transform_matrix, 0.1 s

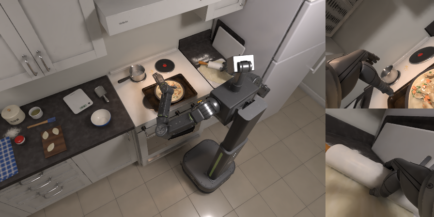R 467 -439 29, 44 -3 -90, 57 -76 31, 52, tips 14 8 104, 16 73 105, 2 71 105, -10 70 102, -23 88 86. L 567 206 194, 60 -13 -79, -77 17 -62, 81, tips 13 10 103, 18 -89 104, 3 -89 105, -11 -90 102, -24 -88 86. Base. Camera -382 882 1465, 46 -35 -82, -60 -80 0
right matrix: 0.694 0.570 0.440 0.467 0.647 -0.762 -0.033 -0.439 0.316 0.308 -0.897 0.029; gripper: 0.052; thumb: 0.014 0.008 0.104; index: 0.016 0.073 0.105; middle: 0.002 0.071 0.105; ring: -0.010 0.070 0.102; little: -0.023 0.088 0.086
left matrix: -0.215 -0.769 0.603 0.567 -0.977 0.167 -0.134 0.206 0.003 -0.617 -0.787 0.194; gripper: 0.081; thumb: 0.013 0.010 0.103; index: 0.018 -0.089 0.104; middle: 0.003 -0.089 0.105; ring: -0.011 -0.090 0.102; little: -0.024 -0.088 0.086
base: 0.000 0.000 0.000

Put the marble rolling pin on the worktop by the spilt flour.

right matrix: 0.696 0.563 0.446 0.466 0.641 -0.767 -0.032 -0.439 0.324 0.308 -0.894 0.035; gripper: 0.037; thumb: 0.017 0.055 0.086; index: 0.017 0.044 0.099; middle: 0.003 0.057 0.102; ring: -0.010 0.064 0.102; little: -0.023 0.085 0.087
left matrix: -0.215 -0.769 0.603 0.567 -0.977 0.167 -0.135 0.207 0.003 -0.618 -0.787 0.194
